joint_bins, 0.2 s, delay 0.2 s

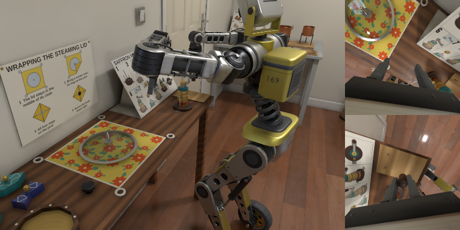R joints 81 36 -81 104 84 -95 112, 431 -122 124, 0 1 -100, -71 -70 -1, 24. L joints 122 67 -113 128 -87 88 92, 366 272 196, 15 10 -98, 54 -84 0, 66. Torso joints 371. Base. Camera -379 1035 645, 56 -68 -48, -77 -64 1

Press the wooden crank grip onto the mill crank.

131 119 130 125 130 125 141 0 128 128 128 128 128 128 128 153 128 128 128 128
